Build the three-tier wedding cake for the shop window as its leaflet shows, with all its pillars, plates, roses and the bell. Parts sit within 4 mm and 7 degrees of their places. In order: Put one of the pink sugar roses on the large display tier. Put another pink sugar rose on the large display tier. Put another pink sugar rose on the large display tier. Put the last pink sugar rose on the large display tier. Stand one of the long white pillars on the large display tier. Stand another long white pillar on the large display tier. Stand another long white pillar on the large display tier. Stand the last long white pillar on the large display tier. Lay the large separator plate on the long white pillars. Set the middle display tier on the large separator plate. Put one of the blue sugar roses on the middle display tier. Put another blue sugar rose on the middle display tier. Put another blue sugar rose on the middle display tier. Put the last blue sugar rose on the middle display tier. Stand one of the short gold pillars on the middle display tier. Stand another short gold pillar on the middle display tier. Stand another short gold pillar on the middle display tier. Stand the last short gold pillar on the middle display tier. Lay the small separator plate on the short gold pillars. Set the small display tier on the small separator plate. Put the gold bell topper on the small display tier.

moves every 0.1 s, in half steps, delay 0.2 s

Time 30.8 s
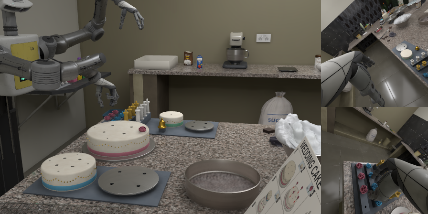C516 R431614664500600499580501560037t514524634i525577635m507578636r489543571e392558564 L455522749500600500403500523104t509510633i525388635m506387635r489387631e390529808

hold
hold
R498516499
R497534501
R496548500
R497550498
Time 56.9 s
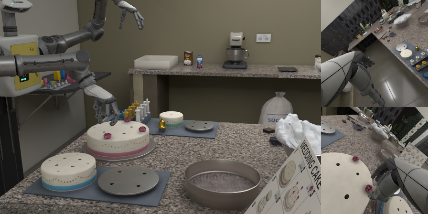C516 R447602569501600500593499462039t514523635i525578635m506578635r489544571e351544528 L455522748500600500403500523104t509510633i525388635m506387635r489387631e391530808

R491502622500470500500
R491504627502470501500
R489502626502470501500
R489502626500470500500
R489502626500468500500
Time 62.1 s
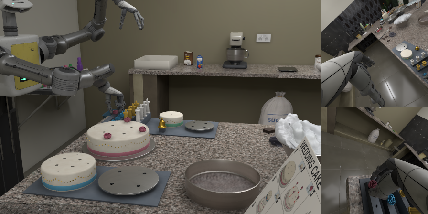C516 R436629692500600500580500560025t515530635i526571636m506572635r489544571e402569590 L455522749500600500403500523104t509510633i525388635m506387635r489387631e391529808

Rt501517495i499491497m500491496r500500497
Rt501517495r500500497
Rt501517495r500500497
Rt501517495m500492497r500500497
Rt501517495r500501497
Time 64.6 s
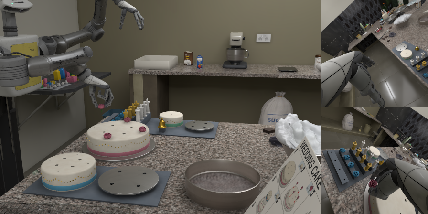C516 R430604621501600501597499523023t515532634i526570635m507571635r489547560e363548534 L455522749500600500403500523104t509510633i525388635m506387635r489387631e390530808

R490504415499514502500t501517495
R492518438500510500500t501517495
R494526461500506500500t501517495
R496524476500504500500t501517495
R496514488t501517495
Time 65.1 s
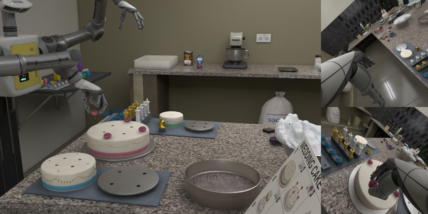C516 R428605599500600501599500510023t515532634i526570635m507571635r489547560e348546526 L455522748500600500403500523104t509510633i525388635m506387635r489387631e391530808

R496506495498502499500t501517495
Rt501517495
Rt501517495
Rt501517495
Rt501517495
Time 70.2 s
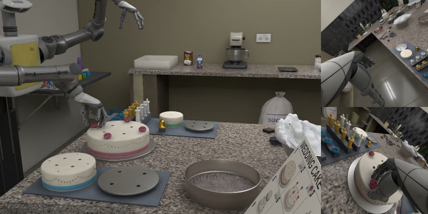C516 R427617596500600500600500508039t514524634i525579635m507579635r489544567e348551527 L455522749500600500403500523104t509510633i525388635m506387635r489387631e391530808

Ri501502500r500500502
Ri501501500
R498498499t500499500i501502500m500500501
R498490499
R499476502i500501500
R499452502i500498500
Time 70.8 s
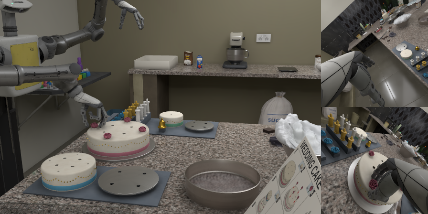C516 R427617596499600500600501508041t514523634i526581635m507579635r489544571e348551526 L455522748500600500403500523104t509510633i525388635m506387635r489387631e391530808

R503432507i500497500
R515428517
R533438533
R556460557500498500500
R575478576
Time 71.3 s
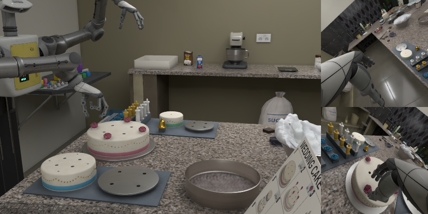C516 R430603598500600500600500508040t514522634i526579635m507579636r489544571e353545528 L455522748500600500403500523104t509510633i525388635m506387635r489387631e391530808

R586488588500498500500
R592488594
R590490593499498497500
R587490591499496497500
R579494581
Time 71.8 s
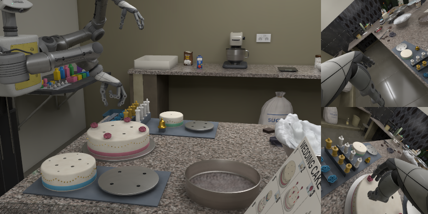C516 R451598620498600500599502510040t514522634i526579635m507579636r489544571e379547547 L456522749500600500403500523104t509510633i525388635m506387635r489387631e391530808

R569498570
R552512552
R535526534
R519526519
R509518508
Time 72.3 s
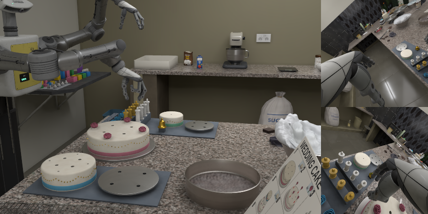C516 R469599639498600500599502512040t514522634i526579635m507579636r489544571e393549565 L455522749500600500403500523104t509510633i525388635m506387635r489387631e391529808

R502508501501498498500
hold
hold
hold
hold
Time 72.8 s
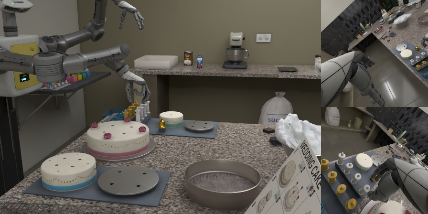C516 R471602640499600500599501512040t514522634i526579635m507579636r489544571e394551566 L455522749500600500403500523104t509510633i525388635m506387635r489387631e390530808

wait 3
R497514498
R497530498499502497500
R496542500
R496544500
R497542498
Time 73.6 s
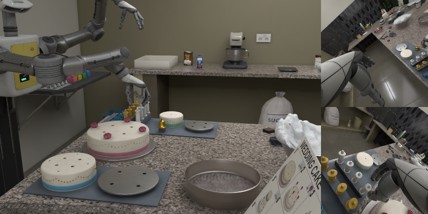C516 R471608640500600500599500512040t514522634i526579635m507579636r489544571e394554566 L455522749500600500403500523104t509510633i525388635m506387635r489387631e391530808

R497536498
R498528499
R498520499500500500500
R497510498
hold
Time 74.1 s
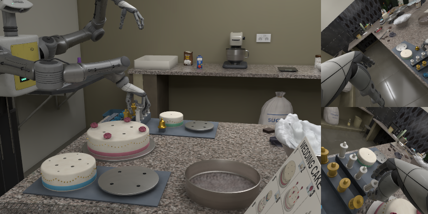C516 R471617640500600500599500512040t514522634i526579635m507579636r489544571e394558567 L455522749500600500403500523104t509510633i525388635m506387635r489387631e391530808

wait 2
Rt501504500i500496500m500496500
Rt501505500i500495500m500494500
Rt501505500i500495500m500494500
Rt501505500i500495500m500494500
Rt501504500i500495500m500494500
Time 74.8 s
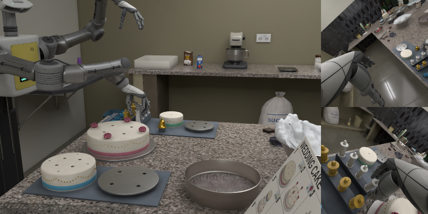C516 R471617640500600500599500512032t515526634i526575635m507574636r489544571e394558567 L455522749500600500403500523104t509510633i525388635m506387635r489387631e391530808

Rt501504500i500495500m500494500
Rt501504500i500495500m500494499
Rt501504500i500495500m500494499
Rt501504500i500495500m500494500
Rt501504500i500494500m500495500
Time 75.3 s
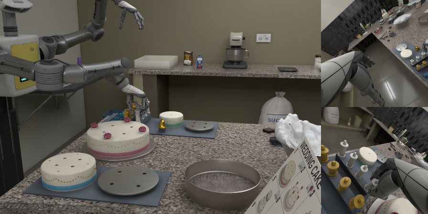C516 R471617640500600500599500512018t515532634i526567636m507565635r489544571e394558567 L455522749500600500403500523104t509510633i525388635m506387635r489387631e391530808

Rt500500499i500494500m500501500
Rt500502499i500499499m500498499
Rt501509498i499497499m500496498r500500499
Rt502515496i498496497m499493497r500500497
Rt501514496i498495498
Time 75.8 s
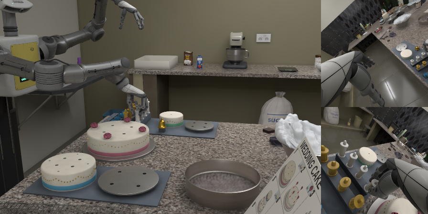C516 R471617640500600500599500512013t516533634i526562636m507562635r489544571e394558567 L455522749500600500403500523104t509510633i525388635m506387635r489387631e391530808

Rt501512497i499494498r500500497
Rt501511497i499493498m500493497r500500497
Rt501511497r500500497
Rt501512497r500500497
R498492499t501512497r500501497
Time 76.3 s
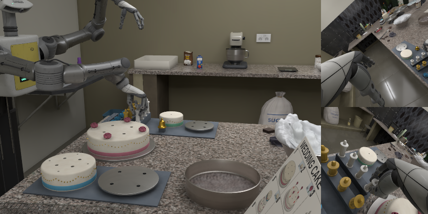C516 R471617640500600500599500512010t516535634i526563635m506561635r489544567e394558567 L455522749500600500403500523104t509510633i525388635m506387635r489387631e391530808

R498480499t501512497r500501497
R497458498t501512497r500501497
R497432498t500512497
R498412492t500512496r500501498
R496400481500502500500t500512496
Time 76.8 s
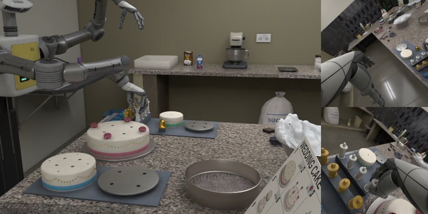C516 R471612640500600500599500512011t516535634i526563635m507561635r489545562e394554566 L455522749500600500403500523104t509510633i525388635m506387635r489387631e390530808

R493404455500506500500t500512496r500502499
R490422423502510501500t500513496
R489448394502514501500t500514496i498493498m500493497
R488468374500516500500t501516495i498492497m500492496
R487486375500516500500t501517495i498491497m499491496e448502441
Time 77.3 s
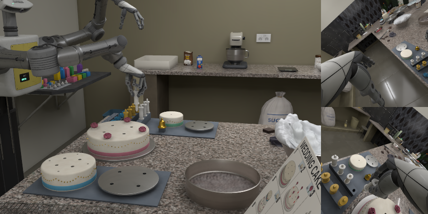C516 R470590629500600500600500506010t516535634i526563635m507561635r489547560e388542557 L455522749500600500403500523104t509510633i525388635m506387635r489387631e391530808

R489504386500516500500t500512497i499494498m499494498
R490522411499512502500t500512496i499494498m499493497
R493536436499508502500t500512497m500494498
R494538461500506500500t500512496
R496532476500504500500t500512496
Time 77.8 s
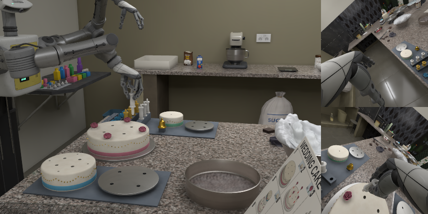C516 R468590601500600500600500494010t516535634i525563635m506561635r489547560e376544544 L455522749500600500403500523104t509510633i525388635m506387635r489387631e390530808

R498516489t500512496m500494497
R498506496t500512497
Rt499512497
Rt499512497
Rt499512496
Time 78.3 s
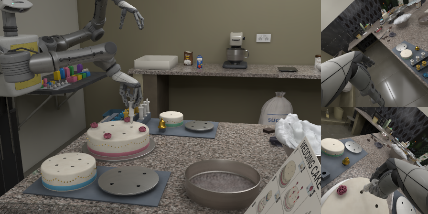C516 R468596597500600500600500491011t516535634i526563635m507561635r489547560e375546543 L455522749500600500403500523104t509510633i525388635m506387635r489387631e390530808

Rt499512496
Rt499512496
R497504498t499512497
R496512495500502500500t499512497
R496518495t499512497
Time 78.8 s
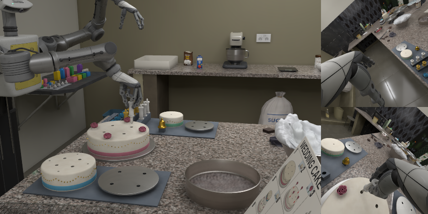C516 R468596597500600500600500491011t516535634i526563635m507561635r489547560e375546543 L455522749500600500403500523104t509510633i525388635m506387635r489387631e390529808

R497518498t499512496
R497514501t499512496
R497510501t499512496
Rt499512497
Rt499512497i499495498
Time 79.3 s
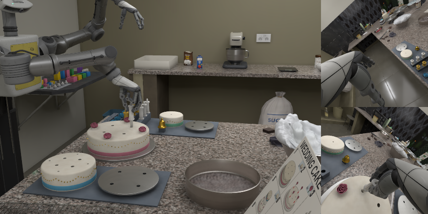C516 R468601596500600500600500491011t516535634i526563635m507561635r489547560e375548543 L455522749500600500403500523104t509510633i525388635m506387635r489387631e390530808

Rt499512497
Rt499512496
R497500498t499512496
R497508498t499512496
R498518499t499511497m499493497
R498526499t499511497
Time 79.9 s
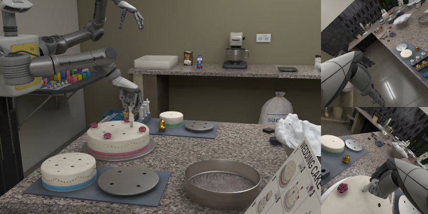C516 R468601596500600500600500491011t516535634i526563635m507561635r489547560e375549543 L455522749500600500403500523104t509510633i525388635m506387635r489387631e390530808

R498526499t499511497
R496522500t499512497
R496518500t498512497m500494497
Rt498512497
R498502499t498512496
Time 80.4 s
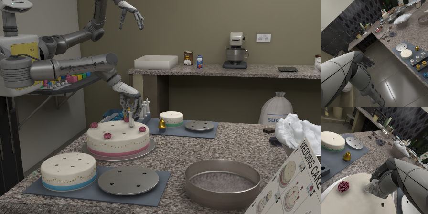C516 R468608596500600500600500491011t516535634i526563635m506561635r489547560e375552543 L455522749500600500403500523104t509510633i525388635m506387635r489387631e390530808

Rt498512496
Rt498512496
Rt498509498i499496499m500495498
Rt499503499i500499499m500498499
Rt500499500i500501500m500501500
hold
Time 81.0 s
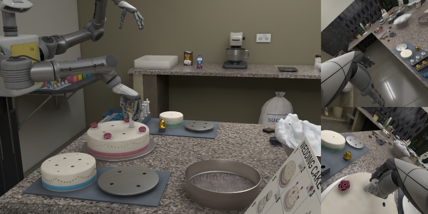C516 R468609596500600500600500491011t516535634i526563635m507561635r489547560e375552543 L455522749500600500403500523104t509510633i525388635m506387635r489387631e390530808

Ri500501500m500501500
Rt500499500i500501500m500501500
Rt500497500i500503500m500503500
Rt499493500i500507500m500510500r500499503
Rt499491500i500510500m500513500r500497506
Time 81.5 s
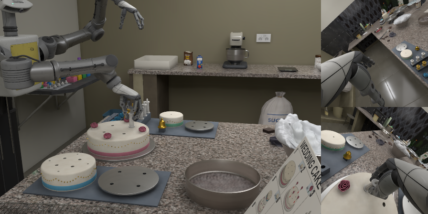C516 R468609596500600500600500491015t516533634i526565635m507563635r489547560e375552543 L455522749500600500403500523104t509510633i525388635m506387635r489387631e390530808

Rt499492500i500510500m500512500r500497507
Rt499496500i500507500r500498507
Rt500499500
Rr500500503
hold
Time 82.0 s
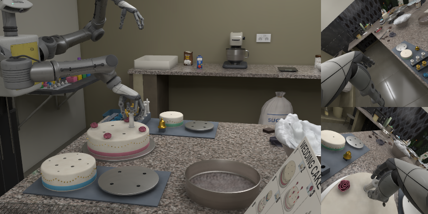C516 R468609596500600500600500491038t514523634i526577635m507577635r489543569e375552543 L455522749500600500403500523104t509510633i525388635m506387635r489387631e390530808

Rr500500501
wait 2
R498486499
R498470499
R497444498
R496424502
R499416513500498500500
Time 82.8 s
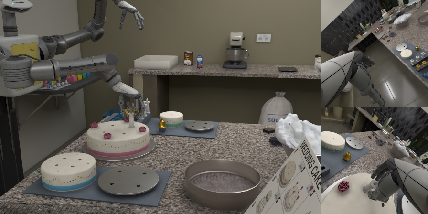C516 R468605596500600500600500491038t514523634i526578635m507578635r489544571e375549543 L455522749500600500403500523104t509510633i525388635m506387635r489387631e390530808

R501428529500496500500
R505456555500494500500
R508484584500492500500
R511506609500488500500
R512516626500486500500
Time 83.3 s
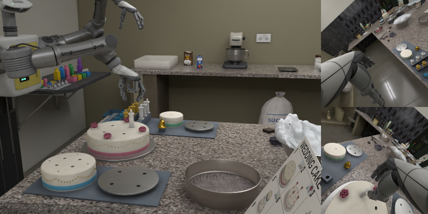C516 R469589605500600500600500494038t514523634i526578635m507578635r489544571e380542548 L455522749500600500403500523104t509510633i525388635m506387635r489387631e390530808

R514520635500486500500
R512520633500486500500
R511520621501486498500
R508522602499488497500e542526572
R506530577501490498500e530528557
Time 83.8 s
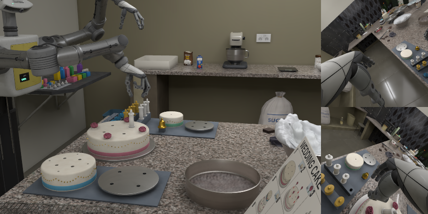C516 R472593638499600500600501506038t514523634i526578635m507578635r489544571e395545568 L455522749500600500403500523104t509510633i525388635m506387635r489387631e390529808

R504536553501494498500e521526544
R501532529
R499524513501498498500
R498508503
hold
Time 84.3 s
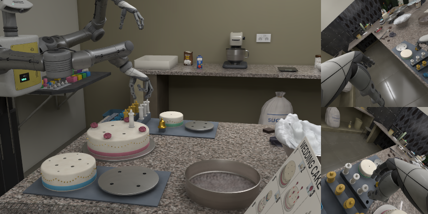C516 R474602654500600499599500512038t514523634i526578635m507578635r489544571e400550578 L455522749500600500403500523104t509510633i525388635m506387635r489387631e391530808

R496498500
hold
R498502499
R497514501
R496528500
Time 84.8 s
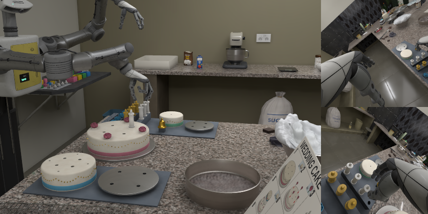C516 R474603654500600500599500513038t514523634i526578635m507578635r489544571e400550578 L455522749500600500403500523104t509510633i525388635m506387635r489387631e391530808

R496540500
R497544498
R497542498
R497536498
R497526498
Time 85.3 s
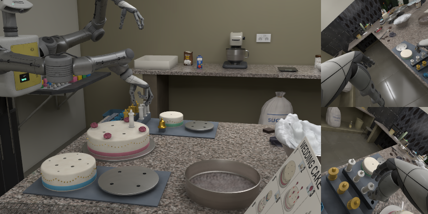C516 R474612654500600500599500513038t514523634i526578635m507578635r489544571e400556578 L455522749500600500403500523104t509510633i525388635m506387635r489387631e391530808

R497520498
R497510498
hold
R498498499
hold
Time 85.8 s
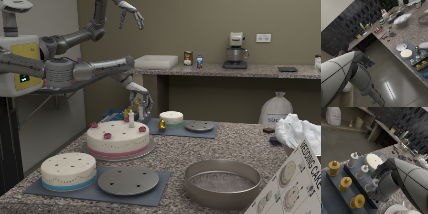C516 R474618654500600500599500513038t514523634i526578635m507578635r489544571e400558578 L455522749500600500403500523104t509510633i525388635m506387635r489387631e391530808

Rt500502500i500499500m500498500
Rt501505500i500496500m500495500
Rt501505500m500495500
Rt501505500i500496500m500495500
Rt501504500i500496500m500495500
Rt501504500i500496500m500495500
Rt501504500i500496500m500495500
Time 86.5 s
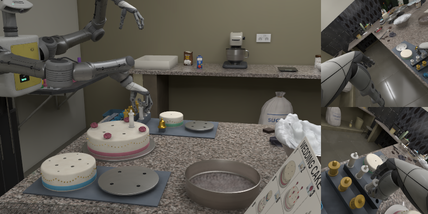C516 R474618654500600500599500513026t515530634i526573635m507571635r489544571e400558578 L455522749500600500403500523104t509510633i525388635m506387635r489387631e391530808

Rt501504500i500496500m500495500
Rt501504500i500496500m500495500
Rt501504500i500496500m500495500
Rt500499500i500495500m500499500
Ri500495500
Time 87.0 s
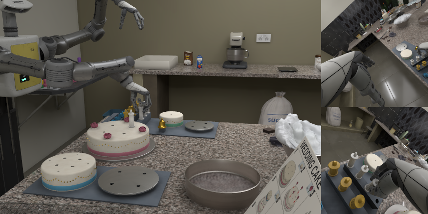C516 R474618654500600500599500513014t516535634i526566635m507564636r489544571e400558578 L455522749500600500403500523104t509510633i525388635m506387635r489387631e391530808

Ri500495500
Ri500495500
Rt500505499i499499499m500497499
Rt501511498i499498499m500495498r500500498
Rt501510498m500496498r500500497
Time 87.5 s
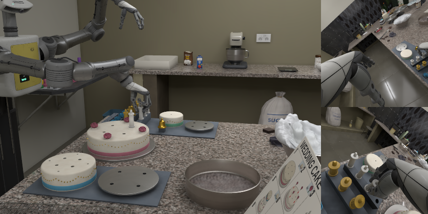C516 R474618654500600500599500513013t516533634i526561636m507564636r489544571e400558578 L455522749500600500403500523104t509510633i525388635m506387635r489387631e391530808

Rt501510498i499496499m500495498r500500497
Rt501510497i499494498m500494497r500500497
Rt501511497m500493497r500500497
Rt501511497r500500497
R497496498t500511497r500501497
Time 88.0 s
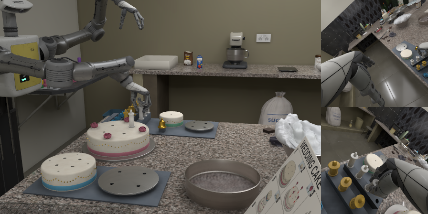C516 R474618654500600500599500513011t516536634i526561635m507564635r489544567e400558578 L455522749500600500403500523104t509510633i525388635m506387635r489387631e391530808

R497486498t500511496r500501497
R497468498t500511496r500501497
R497440501t500511497r500501497
R497416498500502500500t500510497
R494400484t500510497r500501499e498454489
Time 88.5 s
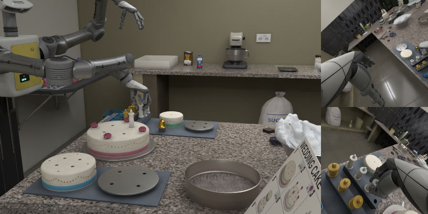C516 R474612654500600500599500513010t516536634i526561635m507564635r489545562e400555578 L455522749500600500403500523104t509510633i525388635m506387635r489387631e391530808

R492398464500504500500t500511497r500501499
R486412429500510500500t501513496
R481428400501514503500t501514496i498494498m499492497
R477438379501518503500t501516495i498493497m499491496
R477442372499518502500t501516495
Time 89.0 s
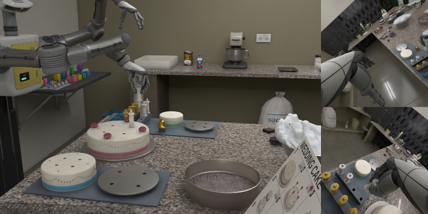C516 R472589641500600500600500506010t516536634i526561635m507563635r489546560e395542568 L455522749500600500403500523104t509510633i525388635m506387635r489387631e390529808

R476444371500518500500t501515495
R477446372500518500500t501515495
R477456369499520502500t501515495e440486438
R477470369499518502500t500515495
R476500373499518502500t500515495
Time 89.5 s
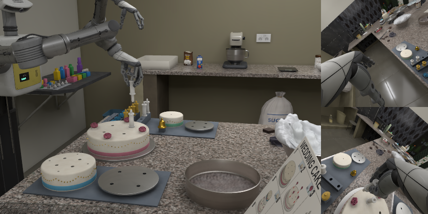C516 R467575608500600500599500489010t516536634i525561635m506563635r489546560e380535549 L455522749500600500403500523104t509510633i525388635m506387635r489387631e390529808

R478532382499518502500t500513496i499494498m500493497
R480562402500514500500t499510497i499496498m500494497
R486578422500510500500t499511496i499495498
R488578448500508500500t499511496
R493566467t499510497i499496499m500494498
